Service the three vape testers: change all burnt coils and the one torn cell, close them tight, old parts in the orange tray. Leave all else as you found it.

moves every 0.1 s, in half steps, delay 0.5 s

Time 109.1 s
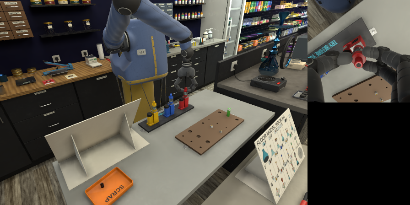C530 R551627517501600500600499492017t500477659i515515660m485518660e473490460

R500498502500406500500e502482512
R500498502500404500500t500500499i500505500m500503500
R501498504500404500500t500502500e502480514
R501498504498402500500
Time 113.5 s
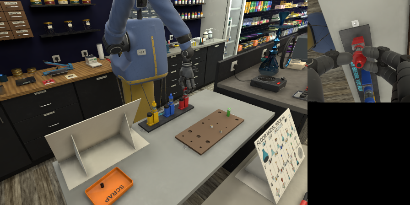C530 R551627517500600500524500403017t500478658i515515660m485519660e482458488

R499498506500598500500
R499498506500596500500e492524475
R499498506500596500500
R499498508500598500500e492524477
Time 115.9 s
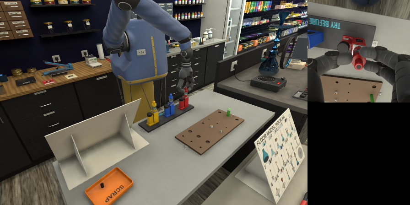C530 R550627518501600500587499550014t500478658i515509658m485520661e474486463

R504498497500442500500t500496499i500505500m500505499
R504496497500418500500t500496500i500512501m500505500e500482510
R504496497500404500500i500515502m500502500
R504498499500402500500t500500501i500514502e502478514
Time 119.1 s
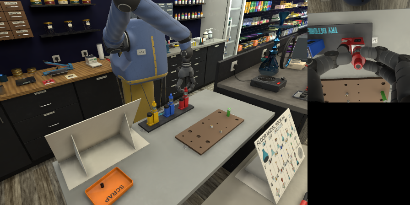C530 R551627518501600500591499542015t500477658i515510658m485519662e473487462

Rt500505497m500491495
Rt500501499m500498499
Rt500499500i500501500m500501500
Rt500498500i500503500m500503500
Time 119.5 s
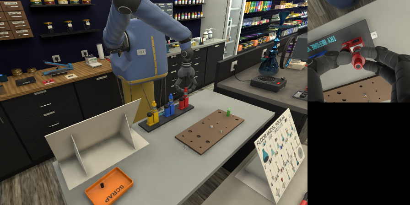C530 R551627518501600500598499522016t500477658i515511658m485519662e473488461

Rt500497500i500504500m500504500
Rt500495500i500509500m500507499
Rt500491500i500518501m500509499
Rt500496500i500520502m500506499
Rt500499500i500513501
Ri500503501
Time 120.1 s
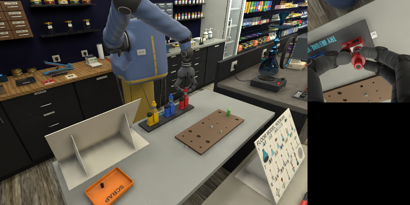C530 R551627518501600500598499522019t500475658i515512658m485520662e473488461

Ri500498500
Rt500501500
Ri500498500
hold
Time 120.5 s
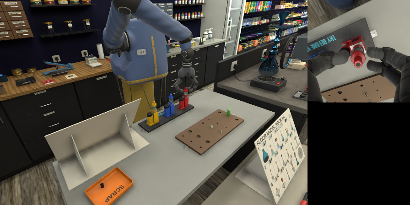C530 R551627517501600500598499522038t500468658i515529659m485528661e473488461

hold
R498496502498500502500
R496494503t500504500i500496500m500495499
R498496502498496502500t500501500i500499500m500498499
R498498502500486500500t500503498i500497499m500496498
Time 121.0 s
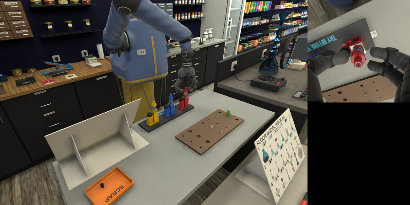C530 R551627517501600500598499522036t500470658i515529660m485529661e473488461

R500498502500468500500t500499500i500500501m500499500
R500498502500450500500t500502499i500497499m500497499e499490506
R503498504500430500500t500501501i500498501m500499501
R501498504500412500500t500502500i500498500m500499500e502482510
R500498502500404500500t500501501m500500501
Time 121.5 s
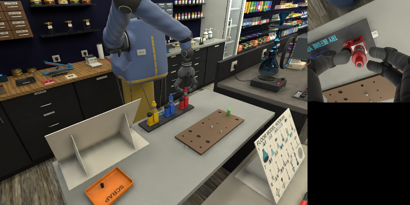C530 R550627517499600500597501524032t500472658i515527660m485526660e473487462

R500498502500402500500t500502500i500498500m500498500e502480514
R500498502500402502500t500500501i500499500m500500501
R503496504500402502500e504480513
R503498504502408500500i500501500m500501500
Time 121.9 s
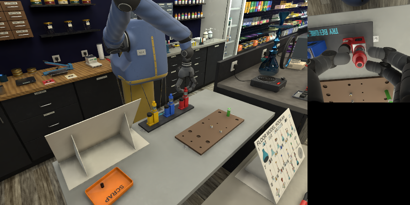C530 R550627517500600500578500563029t500473658i515525660m485524660e474484464

R500498502500422500500e500484510
R500498502500442500500t500505500i500495501m500495500
R501498504500466500500i500495500m500495500
R501498504500484500500t500501500i500495500m500495500
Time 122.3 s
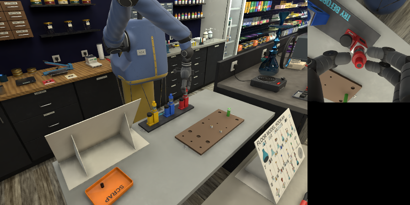C530 R550627517499600499515501599026t500474659i515523660m485523660e475479468

R501498504t500499499i500494500m500495500
R501498504500510500500m500495500
R501498504500532500500i500495500m500500499e499506494
R501498504500558500500i500494500
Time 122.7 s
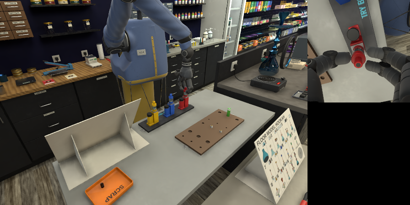C530 R550627517500600500462500593022t500476659i515521660m485521660e476477469

R502498502498580500500
R502500502498592500500t500505498i500499498m500496499e495524483
R502498502498596500500t500508497i500498497m500493498
R502498502498598500500t500510496i500496496m500490497e495522485
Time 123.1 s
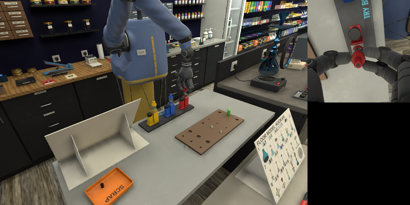C530 R550627517500600500466500594020t500474659i515516660m485517661e475477469

R502498502500598500500m500489496
R504498501500598500500t500508497i500496498m500487495e493524483
R504498499498592500500m500486494
R504496499498580500500i500498500m500485493
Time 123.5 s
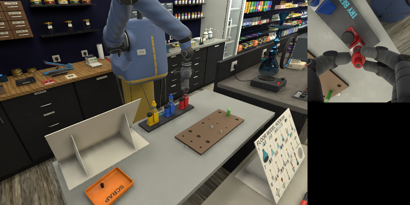C530 R550627517500600499533501594017t500477658i515513660m485519661e475481466

R506496497498560500500i500500501e496514490
R503498495500536500500
R503498495500518500500i500503501m500484491
hold
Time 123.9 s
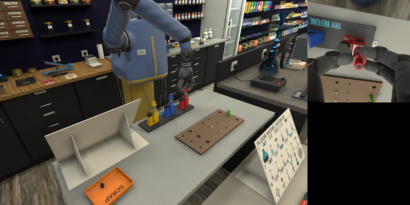C530 R550627517500600500582500557014t500478658i515509658m485521662e474486463

hold
Rt500505498m500489494
Rt500502499i500501500m500496498
Rt500499500m500501500
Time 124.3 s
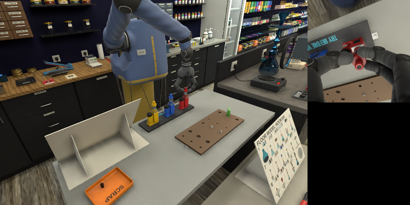C530 R550627518500600500597500523012t500479658i515506658m485521662e473488462

Rt500498500i500502500m500502500
Rt500496500i500504500m500503500
Rt500495500i500506500m500504500
Rt500490500i500522502m500510499
Rt500494500i500526502m500507498
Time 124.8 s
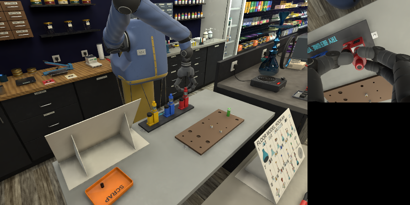C530 R550627518500600499598500522014t500478658i515507657m485522662e473488462

Rt500497500i500527503m500502498
R500498502500500502500i500511502
R499496504i500500501
Rt500501501i500495501
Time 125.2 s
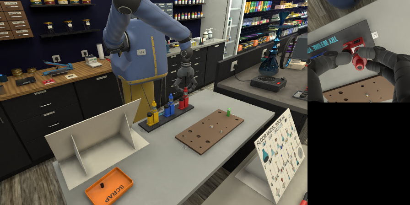C530 R550627517500600499598500522030t500471658i515516658m485529662e473488462

Ri500495500
hold
hold
R502486502
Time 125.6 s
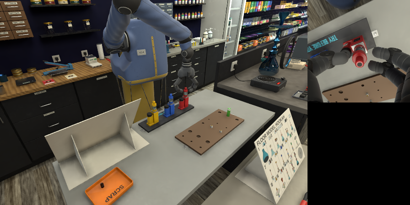C530 R550627517500600500598501521039t500469658i515532660m485529660e473488462

R501472504
R501458504e478472504
R498452502502500500500e475470506
R491456495502504500500
R479468485500510500500
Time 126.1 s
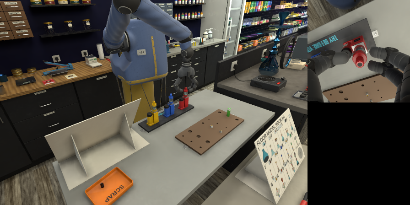C530 R550626517499600500598501522036t500470659i515529660m485529660e473487462

R465478472500520500500
R453486462500530500500
R448490458500534500500e429502480
R451494462500534502500e434502483
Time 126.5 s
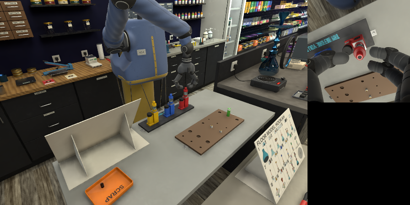C530 R550618517500600500598500521036t500470659i515529660m485529660e468481463

R451494464498534502500e436506485
R451496462498534502500e434508483
R450500460500532500500e430510484
R451504462500528500500
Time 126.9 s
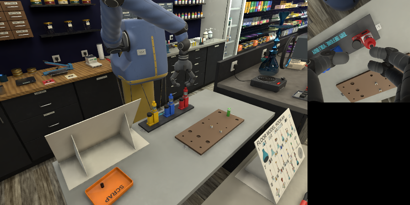C530 R541614509501600500600499504036t500470659i515529660m485529660e454481459

R463512472498520502500
R479518485498512502500
R493512497
hold
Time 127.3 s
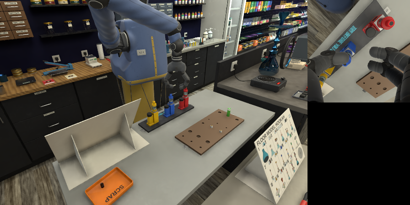C530 R530613500500600500598500479036t500470659i515529660m485529660e439482456

R500498502
hold
R500502502t500503500i500496500m500496500
R500516502t500504500i500495500m500495500
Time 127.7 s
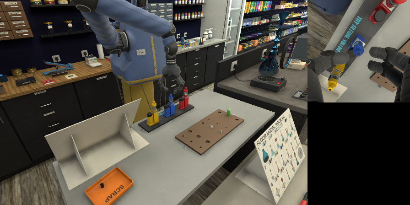C530 R523616495500600500594500466036t500470659i515529660m485529660e434485454

R500532502i500496500
R500538502t500501499i500499499m500499499
R501534504t500501500i500499500m500499500e506524489
R501524504t500501499i500498499m500498499e503516491
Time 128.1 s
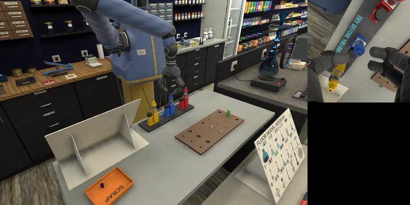C530 R523616495500600500594500466036t500470659i515529660m485529660e434485454

R501514504t500501500i500500501m500499500e501514494
Re497508494
R503500504
hold
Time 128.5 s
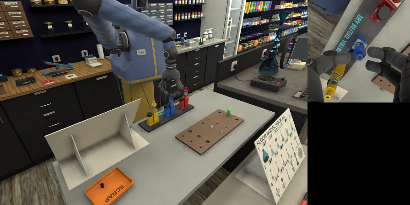C530 R523623494500600500594500466028t500474659i515524660m485525660e436490452

Rt500504500i500495499m500496500
hold
Rt500501500i500495499m500496500
R500498502t500498500i500495500m500496500
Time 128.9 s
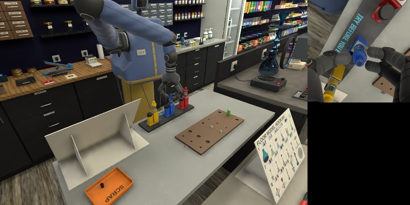C530 R523626495500600500594500466027t500475658i515524660m485524660e437491451

Rm500496501
Ri500501501m500496501
Rm500495500
Rt500503499i500498499m500499499
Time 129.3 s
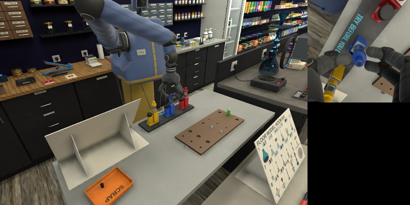C530 R523627495500600500594500466021t500477659i515520660m485521660e437491451

Rt500506498i500495498m500498498
Rt500508497i500493497m500496497
Rt500506498
hold
hold
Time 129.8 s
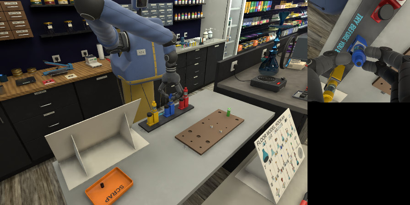C530 R523627494500600500594500466019t500476658i515519660m485517660e437491451

R501498504500478500500
R501498504500452500500e496496501
R501496504500428500500
R501496504500412500500t500506497i500493497m500495498e499490504
R501498504500406500500t500507496i500492496m500494497
R501498504500404500500e501488506
R501496504500404500500t500508496i500491496m500493497
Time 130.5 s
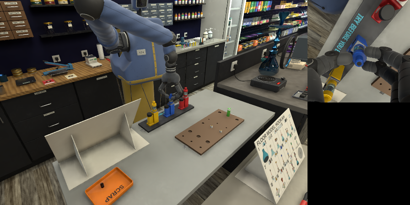C530 R523627494500600500597500477017t500478658i515519660m485516660e437491451

R499496504500404500500e499488506
R499496504500404500500t500508497
R499496504498404500500i500491496e503488506
R499498504498404500500
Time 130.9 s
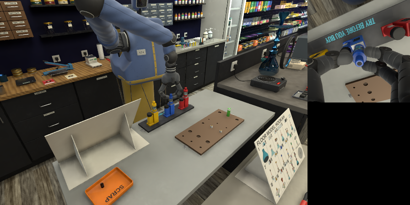C530 R523627494500600500592500539017t500478658i515518660m485516660e438488453

R499498504500406500500e503488508
R497498505500404500500
R496498503500404500500
R496498503500406500500e501488506
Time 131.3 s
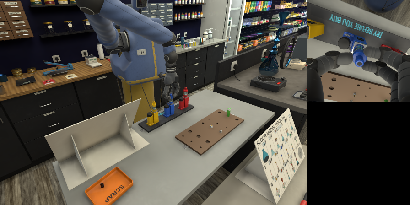C530 R524627494500600500535500594017t500478658i515518660m485516660e439485454

R496498503498406500500
R496498503498404500500e503488508
R498496502500402500500
R498496502500404498500e497488507
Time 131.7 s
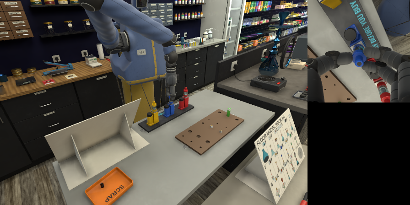C530 R524627495500600501466499594016t500478658i515518660m485516660e439483456

R498498500500406498500
R498498500500404500500e501486508
R498498500500404500500
R498498500500406500500
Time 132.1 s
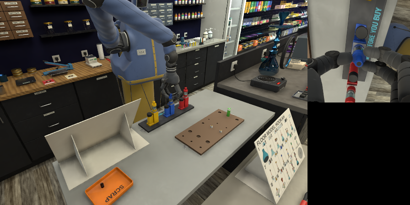C530 R524626495500600500413500549016t500478659i515517660m485516660e441479458

R498498500500406498500e499490506
R500498500500406498500
R500496500500404500500e501488508
R500496500500404500500
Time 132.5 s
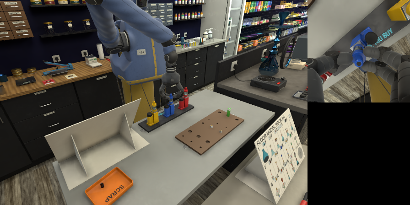C530 R523626495500600500402500480016t500478659i515517660m485516660e442476460

R500498502500404500500e499488508
R500498502502404500500
R500496502500410500500e501488508
R500498502500422500500
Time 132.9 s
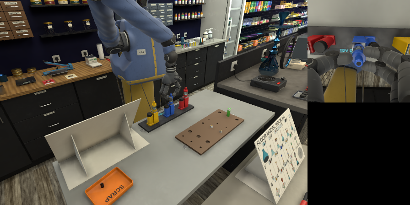C530 R523626495500600500438500421016t500477659i515517660m485515660e444473462

R500498502500440500500t500505498i500496498m500497499
R500498502502464500500t500501500i500499500m500499500e498496502
R500498502500494500500t500499500i500501500m500501500
R502498502500528500500t500497500i500503500m500503500
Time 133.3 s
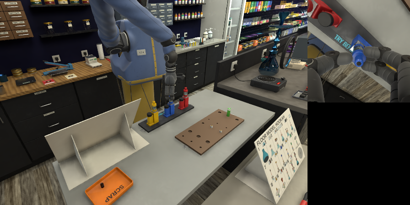C530 R523626495500600500503500400016t500477659i515517660m485515660e445470464

R503498504500556500500t500496500i500504500m500504500e479538471
R500498502500580500500t500496500i500506500m500508500e473554460
R500500502500594500500
R500498502500596500500t500501500
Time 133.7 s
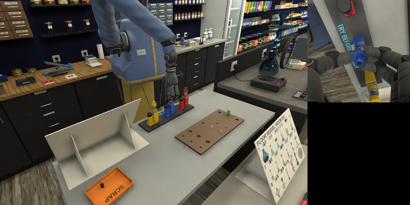C530 R523626495500600500531500405018t500477659i515518661m485516660e446468465

R503498506498598500500i500501500m500501500e494518489
R503496504498596502500
R501498504500596502500e494516489
R500498502500598500500
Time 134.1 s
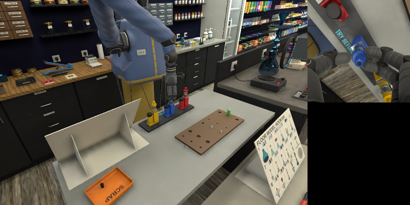C530 R523626494500600500477500403028t500472659i515523661m485523660e442476460

R500498502498596500500e492516489
R500498502500596500500
R501498504500596500500e492516491
R500498502500598500500t500501499
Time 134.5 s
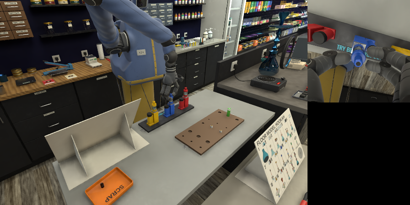C530 R523626495500600500424500435028t500474659i515524661m485524660e441479458

R501498504498598500500e496514490
R501498504500596502500
R503498504500596502500e494516491
R500500502498598500500
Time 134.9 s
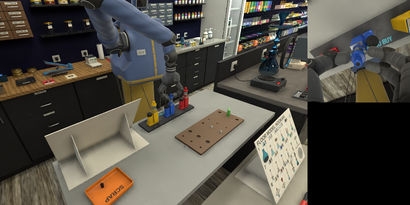C530 R523626495500600500401500512028t500474659i515524661m485524660e439482456

R500498502498598500500e492516491
R500496502500596500500
R500498502500596500500e492514491
R501500504500598500500
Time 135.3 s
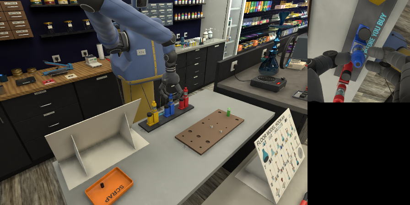C530 R523626495500600500434500575027t500474658i515524661m485524660e438485454

R503498504500598500500e495516493
R503498504500596502500
R501496504500596502500e495514493
R500498502500596500500
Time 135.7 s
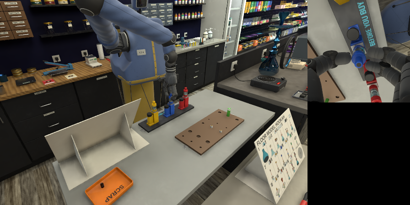C530 R523626494500600500500500600027t500475658i515524661m485524660e437488452

R500498502498598500500e492516491
R500498502498596500500
R501498504500598500500e495516495
R501498504500596500500
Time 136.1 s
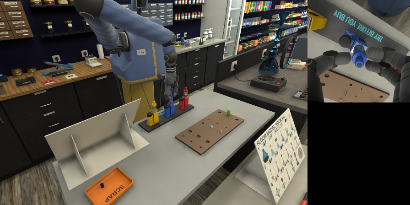C530 R523626495500600500567500575027t500475658i515524661m485524660e437491451

R501498504500586500500e493514493
R500498502500572500500t500502500i500497499m500497499
R500498502500550500500t500505500i500494499m500494499
R503498504500528500500m500495500
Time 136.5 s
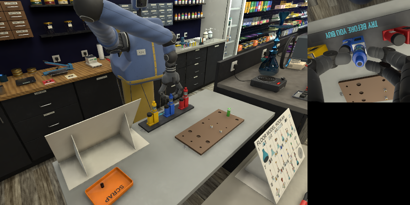C530 R523626494500600500598500520027t500475658i515524661m485524660e436494450

R503498504t500499500i500495500m500495500
Ri500501500m500495500
Ri500501500m500495500
Rm500499500
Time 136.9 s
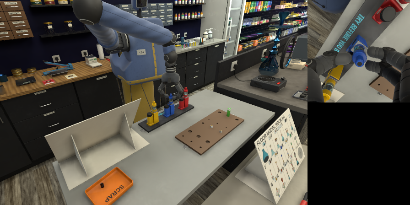C530 R523626494500600500592500461025t500475658i515523660m485523660e435496449

Rt500503499i500497499
R499498504500482500500t500505498i500495498m500499498e498496502
R501498504500458500500i500496499
R501498504500434500500t500504499i500496499m500497499
